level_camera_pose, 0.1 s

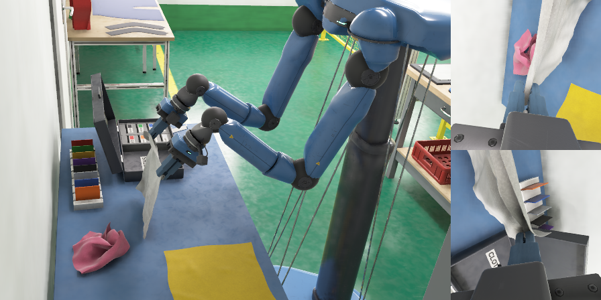R -174 854 1558, -62 77 -14, -75 -63 -18, 1. L -117 854 1321, -63 77 -14, 75 64 18, 10. Base. Camera 1102, 4 50 87, 100 -8 0
R457714640438577486425437482001 L471713580437577486575564518010 B500500500

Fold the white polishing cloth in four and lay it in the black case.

R463717641439578486424438482003 L477717582439578486576562518007
